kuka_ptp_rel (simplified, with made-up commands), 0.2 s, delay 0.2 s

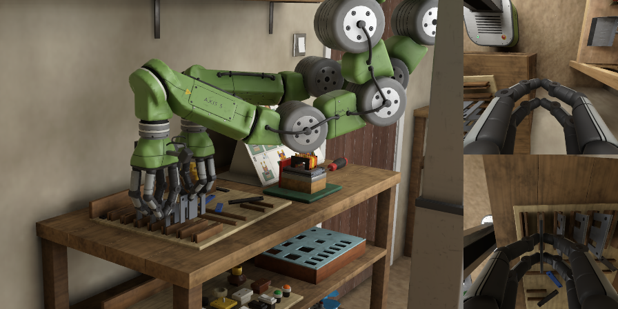R joints -55 37 42 16 38 -115 89, 416 279 107, 0 0 -100, 100 7 0, 0, tips 19 -5 145, 18 9 146, -18 8 146, -18 -6 146. L joints 50 -24 84 54 62 -151 -77, 332 497 136, -1 0 -100, 0 100 0, 0, tips 18 7 146, 18 -6 146, -18 -7 146, -18 6 146. Torso joints 770. Base. Camera -519 1406 536, 58 -79 -22, -80 -59 2

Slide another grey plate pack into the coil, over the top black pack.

R: PTP_REL {A1 0.21, A2 -1.25, A3 1.39, A4 0.36, A5 0.38, A6 -0.50, A7 0.06}
L: PTP_REL {A1 -0.36, A2 -0.87, A3 0.67, A4 0.42, A5 0.03, A6 -0.19, A7 0.47}
SET_base({forward 0.0, left -8.7, turn_left -0.03})
